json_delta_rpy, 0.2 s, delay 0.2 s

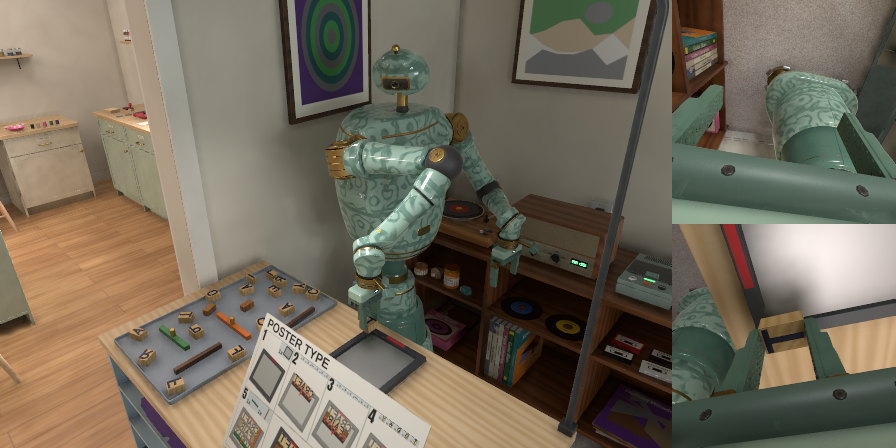R 284 -380 929, -1 1 -100, 8 -100 -1, 39. L 330 207 839, 0 0 -100, 0 -100 0, 110. Base. Camera 1048 -1099 1711, -70 57 -42, 64 76 -4

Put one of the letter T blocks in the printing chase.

{"right": {"position": {"x": 2.6, "y": -0.2, "z": -10.7}, "rotation": {"roll": 0.0, "pitch": 0.0, "yaw": -0.4}, "grip": 0.27}, "left": {"position": {"x": 0.3, "y": 0.2, "z": -0.4}}}
